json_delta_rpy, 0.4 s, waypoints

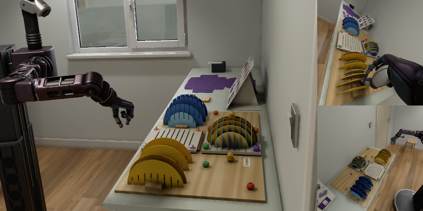R 425 -459 249, 8 5 -100, 84 54 10, 3, tips 19 26 105, 18 51 105, 5 33 54, -8 32 49, -16 26 52. Base. Camera 461 -1671 683, 7 95 -30, 99 -9 -6

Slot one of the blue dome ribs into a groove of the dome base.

{"arm": {"position": {"x": 0.0, "y": 0.2, "z": -30.2}, "thumb": {"thumb_x": 0.0, "thumb_y": 0.1, "thumb_z": 0.0}, "index": {"index_x": 0.0, "index_y": -0.2, "index_z": -0.1}, "middle": {"middle_x": 0.0, "middle_y": 0.0, "middle_z": -0.1}, "ring": {"ring_x": 0.0, "ring_y": 0.3, "ring_z": 0.0}, "little": {"little_x": -0.5, "little_y": 4.3, "little_z": -5.5}}}
